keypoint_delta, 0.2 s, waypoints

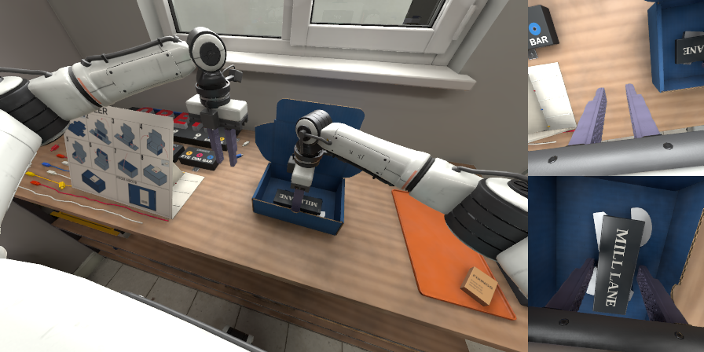R 108 467 353, 0 100 0, -32 0 -95, 66. L -105 334 395, 0 100 0, 95 0 -32, 30. Base. Camera 1276, 0 71 70, 100 0 0

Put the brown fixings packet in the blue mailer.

R500489500500499500500499500 L500500500 B500500500
